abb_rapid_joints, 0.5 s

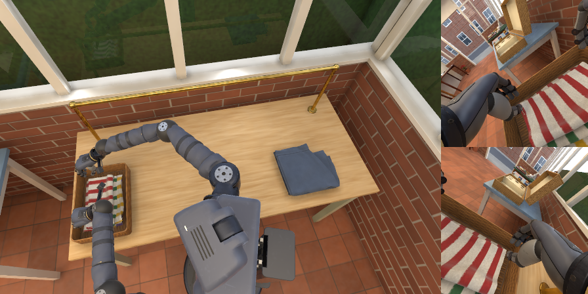R joints 82 40 -104 57 108 -24 -11, 738 -282 133, 14 13 -98, 93 33 17, 18, tips 15 30 125, 21 63 125, 4 63 125, -12 64 121, -28 65 110. L joints 71 -4 -88 61 25 -76 91, 663 -85 133, 18 -3 -98, -95 -26 -17, 19, tips 15 -30 124, 21 -64 125, 4 -64 125, -13 -64 122, -28 -66 109. Torso joints 750. Base. Camera 65 113 1273, 4 -49 -87, -99 -14 3
T_ROB_R: MoveAbsJ [81.8,39.6,-103.8,56.6,108.2,-24.3,-11.2], vmax, fine, tool0;
T_ROB_R: g_MoveTo 18.0;
T_ROB_R: Set_thumb [14.9,30.3,124.6];
T_ROB_R: Set_index [20.7,63.2,125.2];
T_ROB_R: Set_middle [3.9,63.5,125.2];
T_ROB_R: Set_ring [-12.3,63.5,121.3];
T_ROB_R: Set_little [-27.9,65.4,109.7];
T_ROB_L: MoveAbsJ [71.1,-4.2,-87.7,60.9,24.8,-75.7,90.5], vmax, fine, tool0;
T_ROB_L: g_MoveTo 19.1;
T_ROB_L: Set_thumb [15.3,-29.8,124.2];
T_ROB_L: Set_index [20.6,-64.0,125.1];
T_ROB_L: Set_middle [4.0,-63.9,125.4];
T_ROB_L: Set_ring [-12.8,-63.6,121.6];
T_ROB_L: Set_little [-27.7,-65.8,109.1];
Set_torso [750.1];
Set_base [0.0,0.0,0.0];

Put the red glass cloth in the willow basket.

T_ROB_R: MoveAbsJ [89.0,52.1,-109.4,75.0,101.2,-25.0,-0.5], vmax, fine, tool0;
T_ROB_R: g_MoveTo 18.1;
T_ROB_R: Set_thumb [15.1,30.4,124.6];
T_ROB_R: Set_index [20.7,63.0,125.5];
T_ROB_R: Set_middle [3.9,64.4,125.0];
T_ROB_R: Set_ring [-12.3,63.4,121.3];
T_ROB_R: Set_little [-27.9,65.5,109.7];
T_ROB_L: MoveAbsJ [71.9,-1.0,-87.1,77.0,26.0,-84.5,93.9], vmax, fine, tool0;
T_ROB_L: Set_thumb [15.3,-29.4,124.6];
T_ROB_L: Set_index [20.8,-64.4,125.1];
T_ROB_L: Set_middle [4.1,-64.0,125.3];
T_ROB_L: Set_ring [-13.0,-64.0,121.8];
T_ROB_L: Set_little [-27.7,-65.9,109.1];
Set_torso [749.1];
